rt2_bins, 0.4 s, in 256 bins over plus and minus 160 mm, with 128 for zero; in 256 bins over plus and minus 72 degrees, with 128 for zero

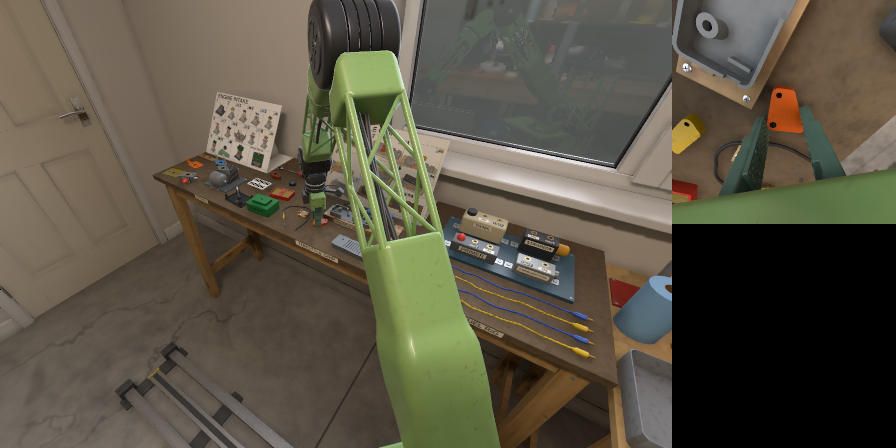R 860 69 7, 0 0 -100, -100 -2 0, 36. Head -12 38. Camera 25 177 652, 77 -16 -61, -21 -98 0

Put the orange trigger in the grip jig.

0 128 128 144 128 126 128 184 128 128
